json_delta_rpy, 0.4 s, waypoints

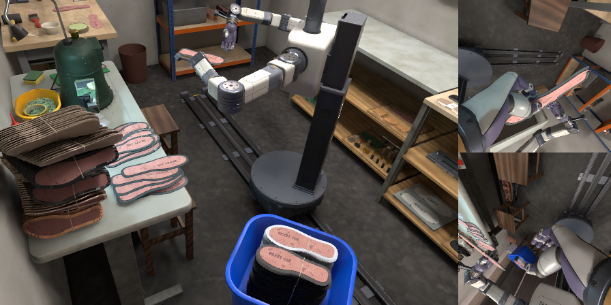R 525 -113 915, -37 93 1, 13 6 -99, 46, tips 15 16 125, 21 77 126, 4 77 126, -13 78 122, -27 80 109. L 499 159 932, 26 -96 7, -13 4 99, 0, tips 15 -36 124, 22 -51 125, 4 -51 124, -13 -47 122, -28 -49 110. Base. Camera -268 1544 1706, 30 -70 -65, -89 -44 6

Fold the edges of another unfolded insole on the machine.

{"right": {"position": {"x": 0.1, "y": 0.1, "z": -0.2}, "thumb": {"thumb_x": 0.1, "thumb_y": 0.1, "thumb_z": 0.0}, "index": {"index_x": 0.0, "index_y": 0.2, "index_z": 0.0}, "middle": {"middle_x": 0.0, "middle_y": 0.2, "middle_z": 0.0}, "ring": {"ring_x": -0.2, "ring_y": 0.2, "ring_z": -0.6}, "little": {"little_x": 0.1, "little_y": 0.1, "little_z": 0.0}}, "left": {"position": {"x": 43.0, "y": 114.5, "z": 5.3}, "rotation": {"roll": 0.2, "pitch": 0.1, "yaw": 24.7}, "thumb": {"thumb_x": -0.1, "thumb_y": -11.0, "thumb_z": -3.5}, "index": {"index_x": -1.5, "index_y": 7.8, "index_z": -2.8}, "middle": {"middle_x": 0.0, "middle_y": 0.3, "middle_z": -0.1}, "ring": {"ring_x": 0.5, "ring_y": 2.4, "ring_z": -1.0}, "little": {"little_x": 0.2, "little_y": -0.8, "little_z": 0.0}}, "base": {"forward": 0.1, "left": -0.1, "turn_left": 0.0}}
